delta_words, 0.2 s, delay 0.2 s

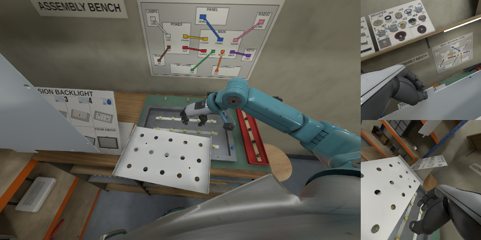R 54 452 340, 0 99 15, -97 -3 22, 40, tips 15 19 125, 21 75 126, 4 73 125. L -449 51 175, 40 91 14, 0 15 -99, 0, tips 14 -42 124, 21 -53 125, 4 -53 125. Base. Head -20 52. Camera 612, 0 79 62, 100 0 0

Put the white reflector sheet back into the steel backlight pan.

R right 21 down 14 near 41 tipnear 3 ccw 1 close 21t500509500i500486500m500489500 L up 1t505475488i499519491m501508496 B500500500 E501500
